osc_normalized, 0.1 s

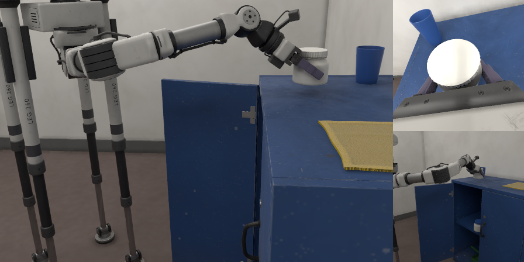R 821 405 959, 49 65 -58, 80 -60 0, 86. Camera 1431 -447 1171, -75 57 -35, 61 79 -3

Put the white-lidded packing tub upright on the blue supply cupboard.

[0.003, 0.007, -0.011, 0.000, 0.000, 0.000, -0.48]
